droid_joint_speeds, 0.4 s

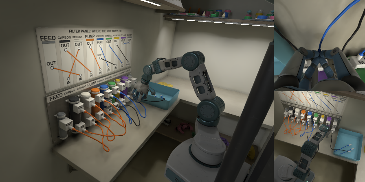R joints 60 -65 27 94 -2 40 -46, 638 -93 945, 32 5 -94, 57 79 24, 3, tips 0 -15 155, 14 0 156, 0 8 152, -8 0 152. Torso joints 579. Base. Camera -102 664 1472, 64 -65 -40, -68 -72 8

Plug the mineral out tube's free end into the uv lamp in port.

[-0.09, 0.12, 0.15, -0.17, -0.09, -0.02, -0.23, 1.00, 0.000, -0.015, 0.017, 0.017, 0.000, 0.027, 0.000, 0.017, 0.027, -0.017, 0.000, 0.027, 0.000, 0.000, 0.000, 0.000]
